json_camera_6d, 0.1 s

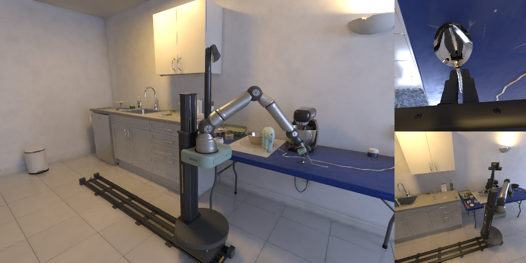R 741 202 1277, 53 85 1, 43 -28 86, 6. Base. Camera 1284, 0 -97 -23
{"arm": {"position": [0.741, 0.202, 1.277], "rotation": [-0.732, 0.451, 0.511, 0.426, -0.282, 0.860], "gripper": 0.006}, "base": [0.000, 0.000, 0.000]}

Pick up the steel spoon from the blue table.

{"arm": {"position": [0.701, 0.197, 1.305], "rotation": [-0.693, 0.428, 0.580, 0.503, -0.290, 0.814], "gripper": 0.000}, "base": [0.000, 0.000, 0.000]}
